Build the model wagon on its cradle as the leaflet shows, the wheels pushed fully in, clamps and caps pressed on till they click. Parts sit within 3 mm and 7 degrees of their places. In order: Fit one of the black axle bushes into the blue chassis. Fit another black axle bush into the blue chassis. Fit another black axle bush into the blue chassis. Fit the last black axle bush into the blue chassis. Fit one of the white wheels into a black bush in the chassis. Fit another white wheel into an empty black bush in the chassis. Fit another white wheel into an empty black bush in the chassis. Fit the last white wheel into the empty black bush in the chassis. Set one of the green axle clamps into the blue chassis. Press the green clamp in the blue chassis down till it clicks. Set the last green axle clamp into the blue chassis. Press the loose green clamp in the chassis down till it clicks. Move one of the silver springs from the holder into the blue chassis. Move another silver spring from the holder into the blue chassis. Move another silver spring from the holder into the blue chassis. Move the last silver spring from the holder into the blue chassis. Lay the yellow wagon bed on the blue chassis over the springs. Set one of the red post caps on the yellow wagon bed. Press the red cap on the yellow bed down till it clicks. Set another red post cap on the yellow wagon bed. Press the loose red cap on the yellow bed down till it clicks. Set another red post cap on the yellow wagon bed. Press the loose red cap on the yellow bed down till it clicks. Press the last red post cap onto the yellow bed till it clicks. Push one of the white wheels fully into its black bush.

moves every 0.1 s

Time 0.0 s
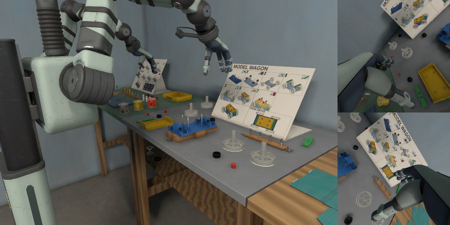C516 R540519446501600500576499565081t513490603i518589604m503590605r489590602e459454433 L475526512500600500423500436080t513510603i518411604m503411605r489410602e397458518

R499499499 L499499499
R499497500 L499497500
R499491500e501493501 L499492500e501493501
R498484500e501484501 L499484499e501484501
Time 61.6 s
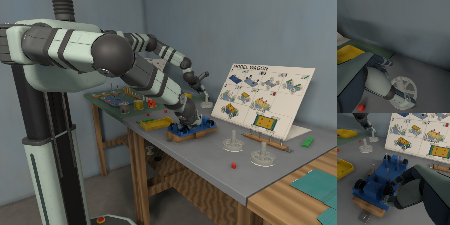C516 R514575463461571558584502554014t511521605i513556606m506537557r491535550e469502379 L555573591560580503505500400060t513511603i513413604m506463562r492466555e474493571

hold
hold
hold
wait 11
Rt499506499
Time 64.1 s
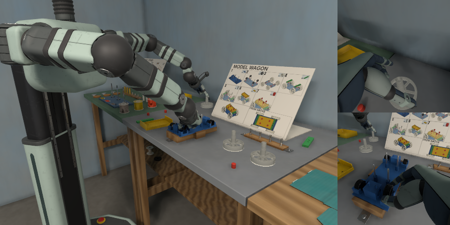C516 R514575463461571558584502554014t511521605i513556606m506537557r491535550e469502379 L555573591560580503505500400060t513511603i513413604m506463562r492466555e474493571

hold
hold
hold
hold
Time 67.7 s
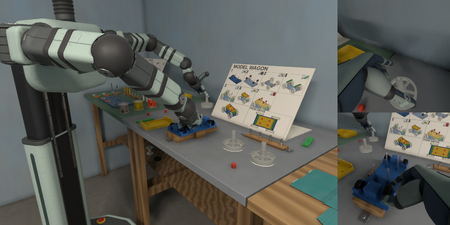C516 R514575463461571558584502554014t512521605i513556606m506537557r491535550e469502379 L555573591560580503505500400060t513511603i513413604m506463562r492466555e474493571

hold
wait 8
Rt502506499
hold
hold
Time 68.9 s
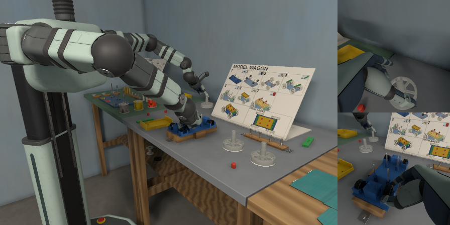C516 R514575463461571558584502554014t512520605i513556606m506537557r491535550e469502378 L555573591560580503505500400060t513511603i513413604m506463562r492466555e474493571

hold
hold
hold
hold
hold
hold
Rt500506499
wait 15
Rt499506499
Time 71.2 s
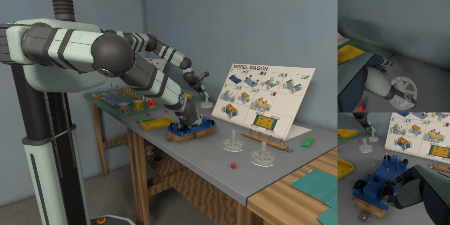C516 R514575463461571558584502554014t512520605i513556606m506537557r491535550e469502378 L555573591560580503505500400060t513511603i513413604m506463562r492466555e474493571

hold
hold
hold
hold
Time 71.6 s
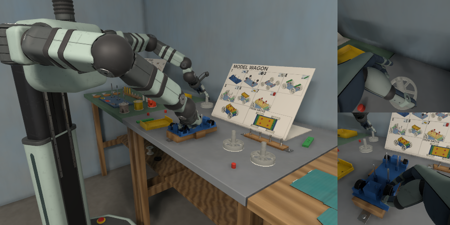C516 R514575463461571558584502554014t511521605i513556606m506537557r491535550e469502379 L555573591560580503505500400060t513511603i513413604m506463562r492466555e474493571

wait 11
Rt502506499
hold
hold
hold
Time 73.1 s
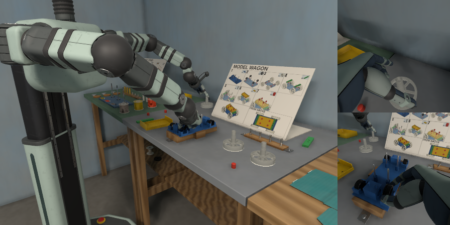C516 R514575463461571558584502554014t512520605i513556606m506537557r491535550e469502378 L555573591560580503505500400060t513511603i513413604m506463562r492466555e474493571

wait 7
Rt499506499
hold
hold
hold
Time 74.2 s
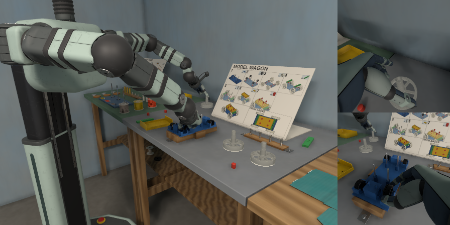C516 R514575463461571558584502554014t511521605i513556606m506537557r491535550e469502379 L555573591560580503505500400060t513511603i513413604m506463562r492466555e474493571

hold
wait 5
Rt502506499
hold
hold
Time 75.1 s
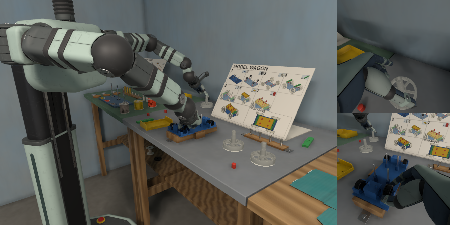C516 R514575463461571558584502554014t512520605i513556606m506537557r491535550e469502379 L555573591560580503505500400060t513511603i513413604m506463562r492466555e474493571

hold
hold
hold
hold
hold
Rt500506499
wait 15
Rt499506499
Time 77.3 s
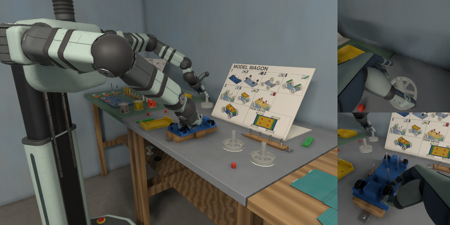C516 R514575463461571558584502554014t512520605i513556606m506537557r491535550e469502378 L555573591560580503505500400060t513511603i513413604m506463562r492466555e474493571

hold
hold
hold
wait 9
Rt502506499
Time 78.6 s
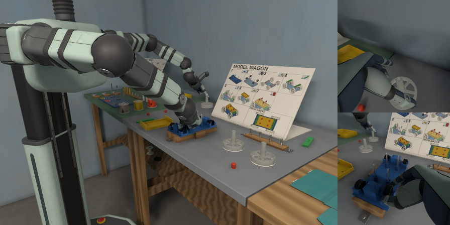C516 R514575463461571558584502554014t511521605i513556606m506537557r491535550e469502379 L555573591560580503505500400060t513511603i513413604m506463562r492466555e474493571

hold
hold
hold
hold
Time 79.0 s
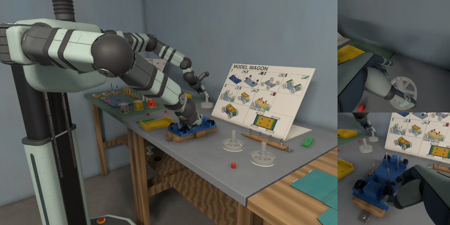C516 R514575463461571558584502554014t512520605i513556606m506537557r491535550e469502378 L555573591560580503505500400060t513511603i513413604m506463562r492466555e474493571

hold
hold
hold
hold
hold
hold
Rt500506499
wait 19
R498502499500501499500
R498503498500502498500
R498502498500501498500
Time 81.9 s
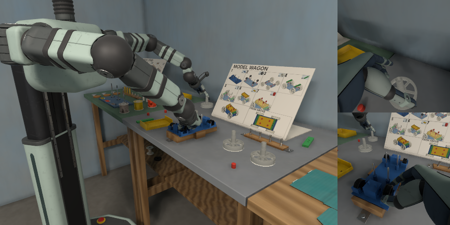C516 R514576462463572559585501553014t512520605i513556606m506537557r491535550e469502378 L555573591560580503505500400060t513511603i513413604m506463562r492466555e474493571

hold
R498500500
Rt499506499
hold
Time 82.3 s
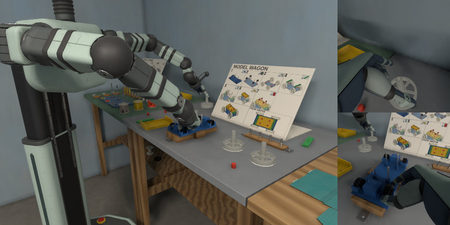C516 R514576462463572559585500553014t512520605i513556606m506537557r491535550e469503378 L555573591560580503505500400060t513511603i513413604m506463562r492466555e474493571

hold
hold
hold
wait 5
Rt502506499
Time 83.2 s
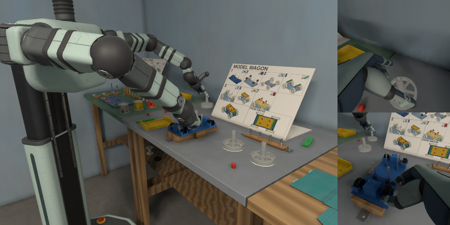C516 R514576462463572558585500553014t511521605i513556606m506537557r491535550e469502378 L555573591560580503505500400060t513511603i513413604m506463562r492466555e474493571

hold
hold
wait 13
Rt500507499
hold
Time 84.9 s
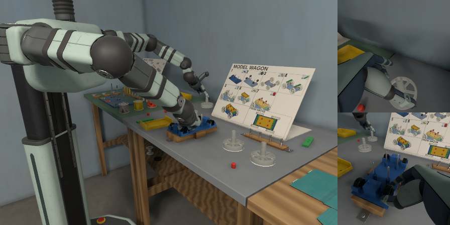C516 R514576462463572558585500553014t512521605i513556606m506537557r491535550e469502378 L555573591560580503505500400060t513511603i513413604m506463562r492466555e474493571

hold
hold
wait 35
R499500500
R499502500
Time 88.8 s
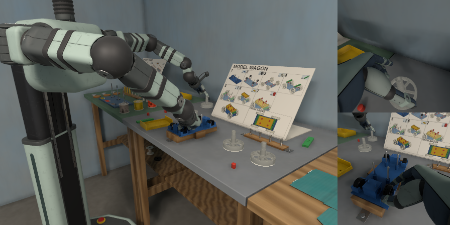C516 R514576463463572559585500553013t512521605i513556606m506537557r491535550e469503378 L555573591560580503505500400060t513511603i513413604m506463562r492466555e474493571

R499504499
hold
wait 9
Rt499506498
hold
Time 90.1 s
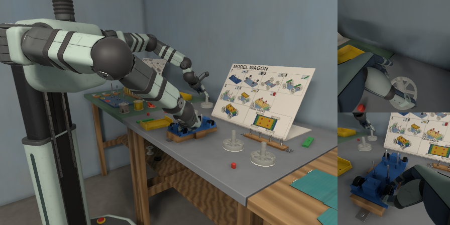C516 R514577462463572558585500553013t512521605i513556606m506537557r491535550e469503378 L555573591560580503505500400060t513511603i513413604m506463562r492466555e474493571

hold
hold
hold
hold
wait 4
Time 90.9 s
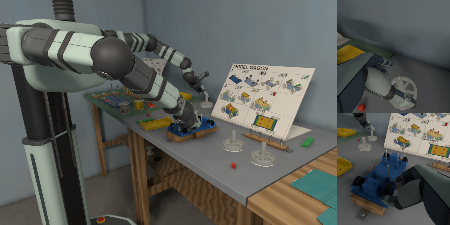C516 R514577462463572558585500553013t512521604i513556606m506537557r491535550e469503378 L555573591560580503505500400060t513511603i513413604m506463562r492466555e474493571

hold
hold
hold
hold
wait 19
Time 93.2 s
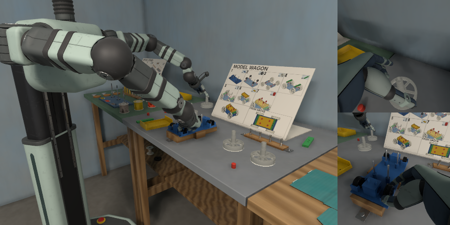C516 R514577462463572558585500553013t512521604i513556606m506537557r491535550e469503378 L555573591560580503505500400060t513511603i513413604m506463562r492466555e474493571

hold
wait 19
Rt501506499i501493498
hold
hold
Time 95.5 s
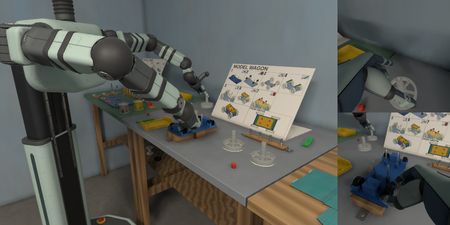C516 R514577462463572558585500553013t512521604i513556605m506537557r491535550e469503378 L555573591560580503505500400060t513511603i513413604m506463562r492466555e474493571

hold
hold
hold
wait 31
L498508499
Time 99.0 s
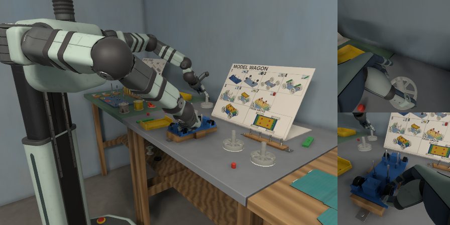C516 R514577462463572558585500553014t512521605i513556605m506537557r491535550e469503378 L555573591560580503505500400060t513511603i513413604m506463562r492466555e474493571

L497518499
L498521500
L499519500
L499515499
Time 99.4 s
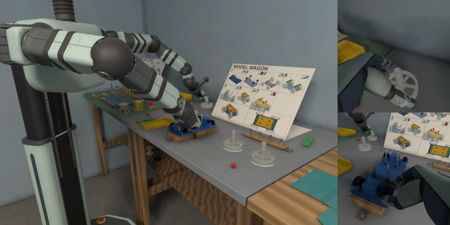C516 R514577462463572558585500553014t512520605i513556605m506537557r491535550e469503378 L555582591560580503505500400060t513511603i513413604m506463562r492466555e479495567

L498512499
L498508499
L499505499
hold
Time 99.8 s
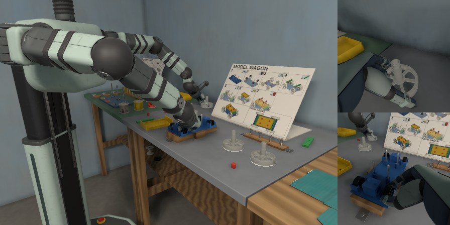C516 R514577462463572558585500553014t512521605i513556605m506537557r491535550e469503378 L555586591560580503505500400060t513511603i513413604m506463562r492466555e482497565

hold
hold
hold
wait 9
Rt499506499
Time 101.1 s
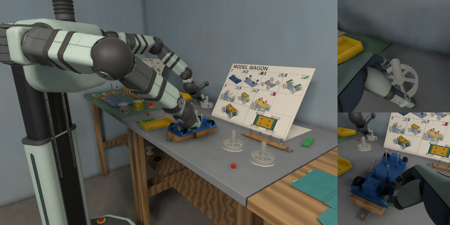C516 R514577462463572558585500553014t512520605i513556605m506537557r491535550e469503378 L555586591560580503505500400060t513511603i513413604m506463562r492466555e482497565

hold
hold
hold
hold
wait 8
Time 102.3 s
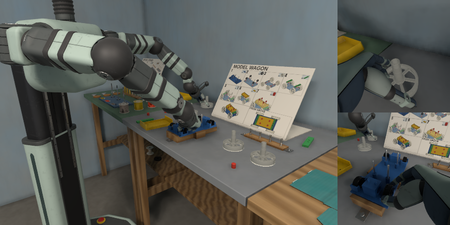C516 R514577462463572558585500553014t512520605i513556605m506537557r491535550e469503378 L555586591560580503505500400060t513511603i513413604m506463562r492466555e482497565

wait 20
Rt501507499
hold
hold
hold
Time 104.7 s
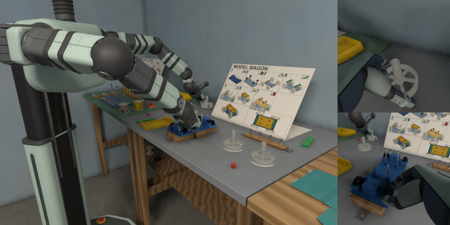C516 R514577462463572558585500553014t512520605i513556605m506537557r491535550e469503378 L555586591560580503505500400060t513511603i513413604m506463562r492466555e482497565

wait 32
Rt500506499i501495499 Lt500494501i500501500
Rt500502500i500498500 Lt500491501i500505501
Rt500499500i500501500 Lt500491501i500505501
L498499499t500495501
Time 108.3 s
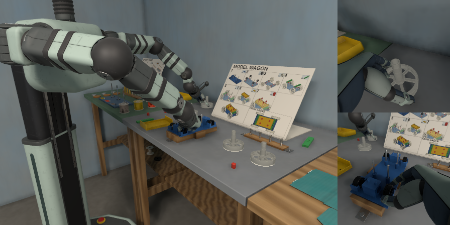C516 R514577462463572558585500553015t512520605i513557606m506537557r491535550e469503378 L555586591560580503505500400052t513505604i513418606m506463562r492466555e482497565

Rt500499500 Lt500492502i500504501
Rt500499500i500501500 Lt500484502i500512502m500500498r500500498
Rt500497500i500502500 L499499500t500476501i500519502m500500497
Rt500494500i500506500m500500501r500500501 Lr500500498
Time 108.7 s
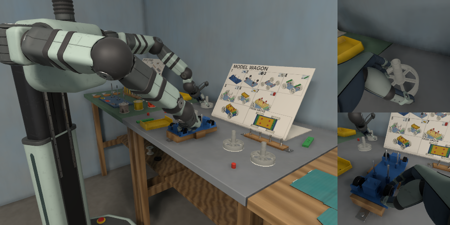C516 R514577462463572558585500553017t512518605i513558606m506537557r491535550e469503378 L555586591560580503505500400050t513504604i513420606m506463560r492466554e482497565

Ri500507500m500500503r500499503 Lt501476501m500500497r500500498
Rt501497500i500505500m500500504r500499504 Lt501476501i500516501r500500498
Rm500500504 Lm500500497r500500498
Rr500500502
